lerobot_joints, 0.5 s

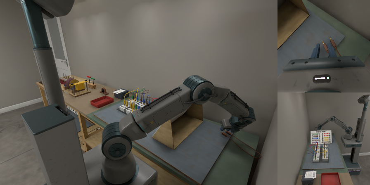R joints 35 56 5 71 42 51 78, 699 -250 63, 44 41 -80, 68 -73 0, 27. Torso joints 489. Base. Camera -219 -409 629, 67 65 -36, 69 -72 -4
{"j1.pos": 35.4, "j2.pos": 56.2, "j3.pos": 5.5, "j4.pos": 70.6, "j5.pos": 41.7, "j6.pos": 51.4, "j7.pos": 78.1, "grip.pos": 24, "t1.pos": 488.8, "forward.pos": 0.0, "left.pos": 0.0, "turn_left.pos": 0.0}

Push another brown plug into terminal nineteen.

{"j1.pos": 35.3, "j2.pos": 56.4, "j3.pos": 5.4, "j4.pos": 70.5, "j5.pos": 41.8, "j6.pos": 51.1, "j7.pos": 78.3, "grip.pos": 24, "t1.pos": 488.8, "forward.pos": 0.0, "left.pos": 0.0, "turn_left.pos": 0.0}
